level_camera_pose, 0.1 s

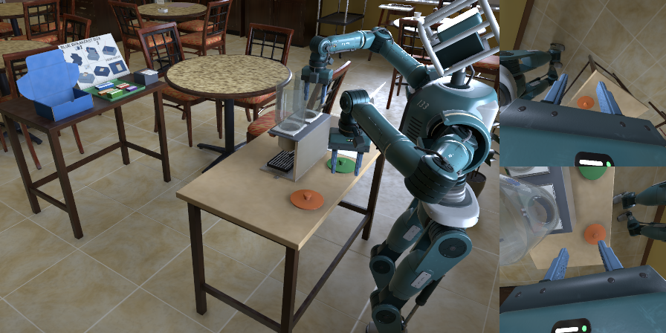R 260 607 1545, -1 100 1, 89 1 -46, 56. L 279 617 1020, 0 100 0, -98 1 20, 55. Base. Camera 1009, 0 51 86, 100 -1 0
R565652636499600501589501454056 L570654505500600500402501520055 B500500500

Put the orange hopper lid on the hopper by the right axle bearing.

R564665629499600500592501462056
